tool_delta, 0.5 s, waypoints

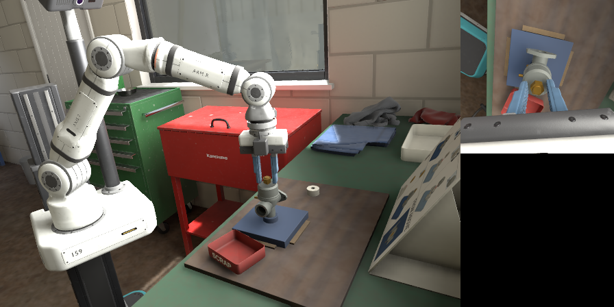R 47 375 798, 0 100 -1, 96 0 -28, 29. Base. Camera 1348, -4 35 94, 99 12 0

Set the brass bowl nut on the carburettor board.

R499500500500500593471
